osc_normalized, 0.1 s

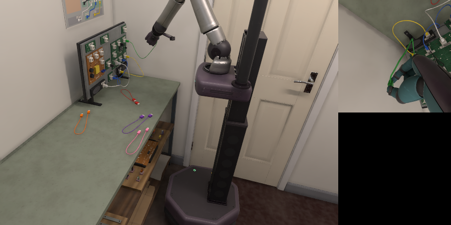R 482 -406 1182, 18 -98 -11, 45 18 -87, 1, tips 16 36 124, 16 58 126, 7 45 62, -10 43 56, -22 42 51. Base. Camera 120 1258 1667, 11 -84 -53, -98 -17 7

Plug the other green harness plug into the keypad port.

[0.062, -0.008, 0.017, -0.032, 0.063, 0.089, 1.00, 0.000, 0.000, 0.000, 0.000, 0.000, 0.000, 0.000, 0.000, 0.000, 0.000, 0.000, 0.000, 0.000, 0.000, 0.000, 0.000, 0.000, 0.000]
